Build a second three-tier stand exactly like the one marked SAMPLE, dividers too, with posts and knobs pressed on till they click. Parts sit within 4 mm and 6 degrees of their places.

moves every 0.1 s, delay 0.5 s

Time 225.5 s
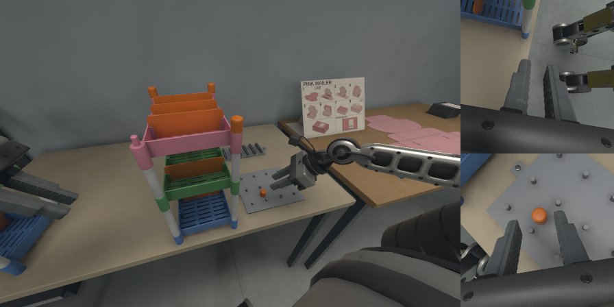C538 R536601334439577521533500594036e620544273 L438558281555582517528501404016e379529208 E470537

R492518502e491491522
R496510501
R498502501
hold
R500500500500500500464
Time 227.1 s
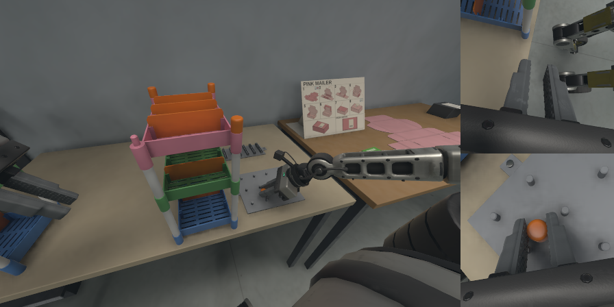C538 R529614336440577521533500594021e615540288 L438557281555582517528501404016e379529208 E470537

R486450499e496503511
R480452498
R477454496500499500500
R479459495500496500500
R482465496500493500500
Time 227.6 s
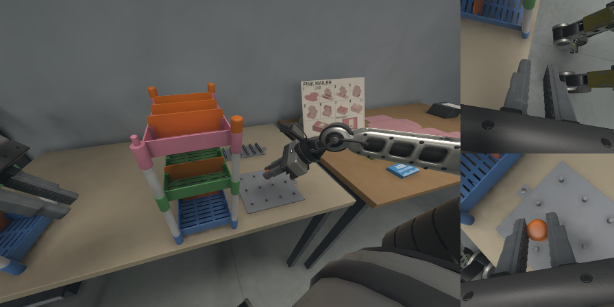C538 R529590337440577521533500594021e618541280 L438557281555582517528501404016e379529208 E470537

R485471496500489501500
R485473496500487501500
R482467495500492500500
R477458495
R475455494
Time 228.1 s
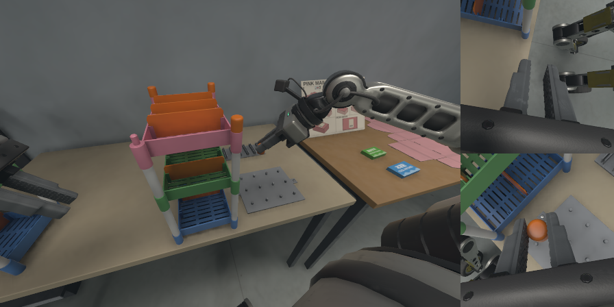C538 R520564335439577520531500595021e614539290 L438557281555582517528501404016e379529208 E470537

R474455493e476474523
R474455492
R472456490
R470460486
R469464481
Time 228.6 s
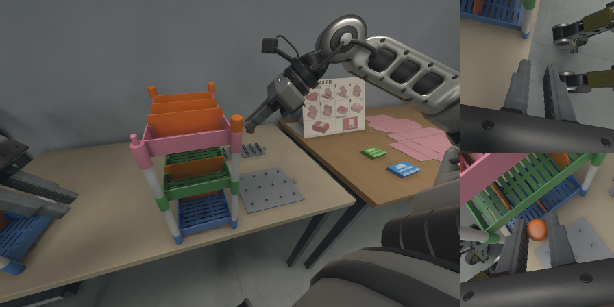C538 R510545332437577511516500599021e606532302 L438557281555582517528501404016e379529208 E470537

R468474473
R467486466
R471503462e482482502
R476517461
R480521464
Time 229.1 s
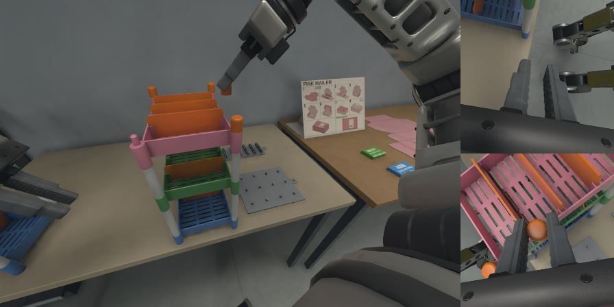C538 R495522327437577511517500599021e590517313 L438557281555582517528501404016e379529208 E470537

R481519470
R484513479
R488508487
R494504494
hold
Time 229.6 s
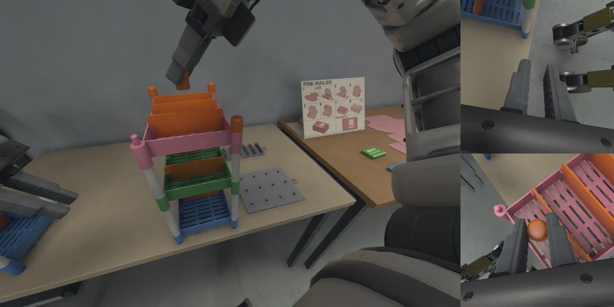C538 R479518308437577511517499599021e577506316 L438557281555582517528501404016e379529208 E470537

hold
hold
R489502499
R479504497
R477509496
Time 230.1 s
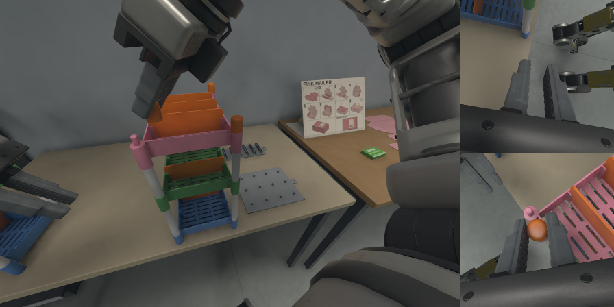C538 R472524298437577511517500599021e570503317 L438557281555582517528501404016e379529208 E470537

R483511497
R491512499e494499501
R497512499
R500511500
R501512500
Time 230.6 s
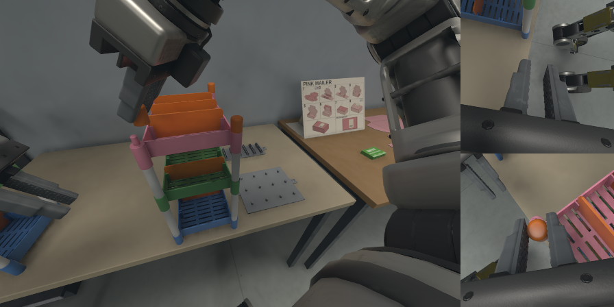C538 R466526297437577511517500599021e566501318 L438557281555582517528501404016e379529208 E470537

R500518500
R499517500
R501515500
R500513500
R500509500
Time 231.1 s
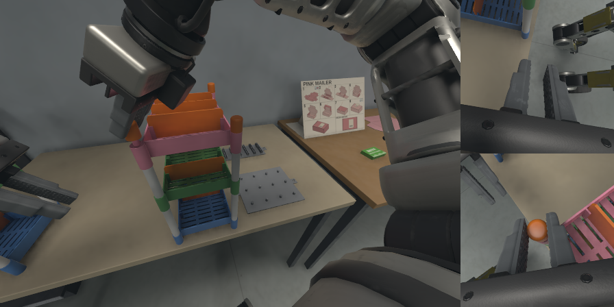C538 R462532296437577511517500599021e562501319 L438557281555582517528501404016e379529208 E470537

R500504500
R500499500
R500496500
hold
hold
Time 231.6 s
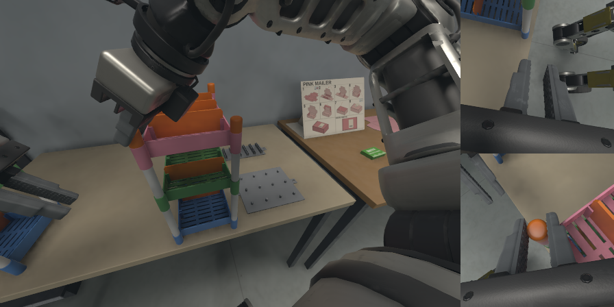C538 R462534296435575511517499599021e563503320 L438557281555582517528501404016e379529208 E470537

R500498500
hold
hold
R500501500
R500503500501500500511
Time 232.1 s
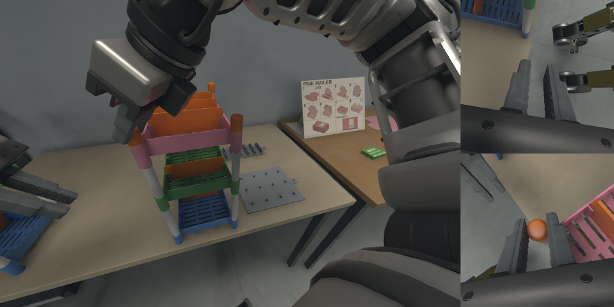C538 R462533296437577510517500599021e562502320 L438557281555582517528501404016e379529208 E470537

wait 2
R501501500
R501499500
R505491499
R512482499
R526481502
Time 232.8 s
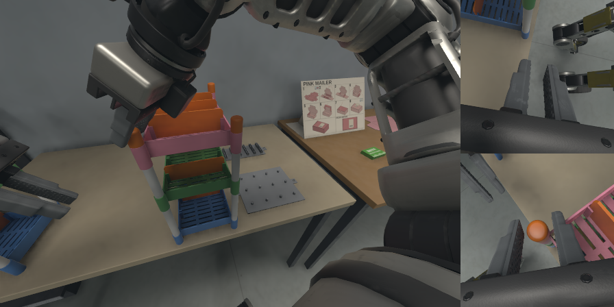C538 R462534296437577511516500599032e562503320 L438557281555582517528501404016e379529208 E470537

R539485506e538509492
R547492508e546516489
R551496508e548523487
R552495506e545526485
R552493503e542525481
R552491501e539525478
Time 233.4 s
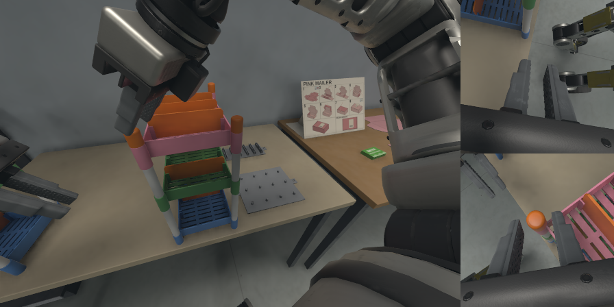C538 R468528296437577511517500599032e568503318 L438557281555582517528501404016e379529208 E470537

R552489501e535525477
R552489502
R551489502
R547490502
R540492503
